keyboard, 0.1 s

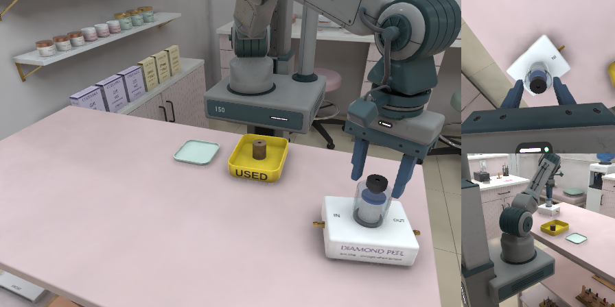R 215 311 397, 1 100 0, -70 0 71, 54. Base. Camera 445, -2 54 84, 100 4 0

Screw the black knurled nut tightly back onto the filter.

> a1 r7
